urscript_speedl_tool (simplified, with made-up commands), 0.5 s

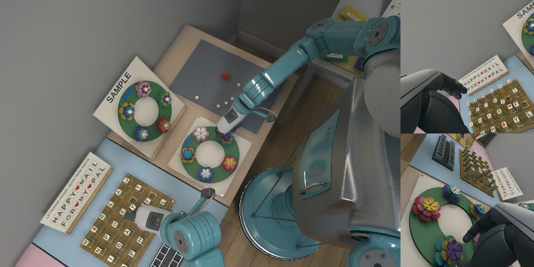R 72 1040 379, 0 100 0, -86 0 -51, 21, tips 15 22 124, 15 72 125, 6 44 72. L -116 789 68, 0 100 0, 97 0 -25, 96, tips 15 12 123, 21 -106 124, 4 -106 125. Base. Camera 1092, -2 94 34, 100 2 0

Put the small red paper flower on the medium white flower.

right: speedl(in_tool([-0.171, -0.105, -0.021, 0.00, 0.00, -0.10]), a=5)
right: rq_move(197)
right: set_thumb([0.000, 0.000, 0.000])
right: set_index([0.000, 0.000, 0.000])
right: set_middle([0.000, 0.000, 0.004])
left: speedl(in_tool([0.000, 0.000, 0.000, 0.00, 0.00, 0.00]), a=5)
left: rq_move(0)
left: set_thumb([0.000, 0.000, 0.000])
left: set_index([0.000, 0.000, 0.000])
left: set_middle([0.000, 0.000, 0.000])
set_base([0.000, 0.000, 0.000])
